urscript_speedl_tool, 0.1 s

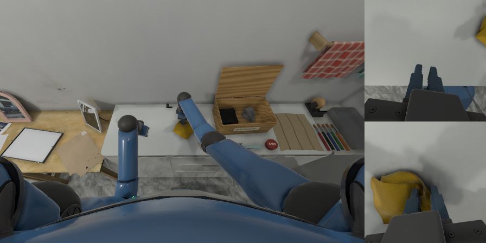R 11 801 509, 0 100 0, 35 0 94, 22. L -217 692 357, 0 95 31, 98 6 -17, 14. Base. Head 0 58. Camera 832, 0 85 53, 100 0 0

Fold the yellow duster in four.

speedl(in_tool([0.001, 0.005, -0.023, -0.04, 0.01, 0.04]), a=5) # right
rq_move(196) # right
speedl(in_tool([0.000, 0.000, 0.000, 0.00, 0.00, 0.00]), a=5) # left
rq_move(218) # left
set_base([0.000, 0.000, 0.00])
set_head([0.00, 0.00])
